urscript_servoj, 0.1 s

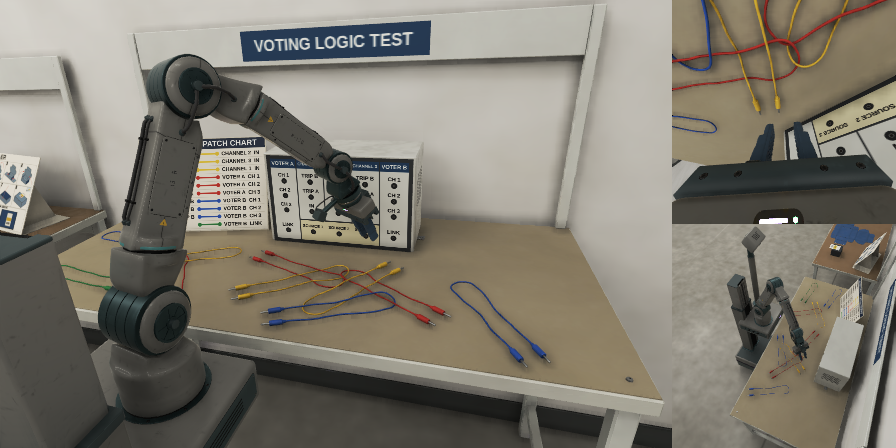R joints 11 19 -21 111 12 24 -5, 538 -275 108, 39 -26 -88, 57 82 1, 27. Torso joints 453. Base. Camera -413 -493 544, 88 28 -39, 29 -96 -4
servoj([0.1910, 0.3240, -0.3750, 1.9411, 0.2053, 0.4151, -0.0824])
rq_move(192)
set_torso([0.453])
set_base([0.000, 0.000, 0.0000])

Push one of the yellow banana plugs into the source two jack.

servoj([0.2545, 0.4186, -0.3350, 1.8987, 0.2635, 0.3299, -0.1140])
set_base([0.000, 0.000, -0.0002])
